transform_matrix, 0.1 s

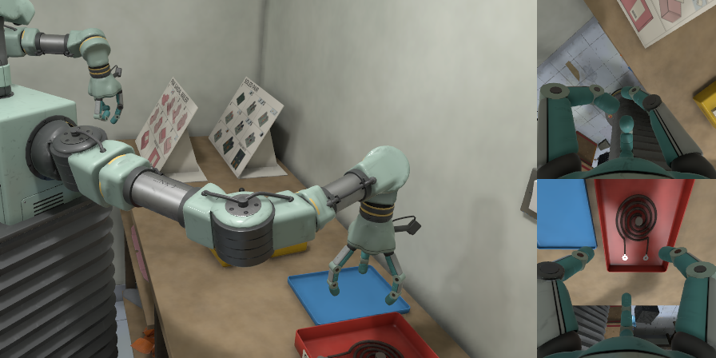R 264 -711 180, 0 0 -100, -94 -35 0, 100, tips 0 -58 146, 50 29 146, -50 29 147. L 536 216 239, 26 0 -97, 68 -71 18, 10, tips 0 -1 147, 16 -9 108, -17 -9 108. Base. Camera -585 -945 756, 81 44 -40, 50 -86 8
right matrix: 0.349 -0.937 -0.001 0.264 -0.937 -0.349 0.002 -0.711 -0.002 0.000 -1.000 0.180; gripper: 0.100; thumb: 0.000 -0.058 0.146; index: 0.050 0.029 0.146; middle: -0.050 0.029 0.147
left matrix: 0.683 0.685 0.256 0.536 0.708 -0.706 -0.001 0.216 0.179 0.182 -0.967 0.239; gripper: 0.010; thumb: 0.000 -0.001 0.147; index: 0.016 -0.009 0.108; middle: -0.017 -0.009 0.108
base: 0.000 0.000 0.000

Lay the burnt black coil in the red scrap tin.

done
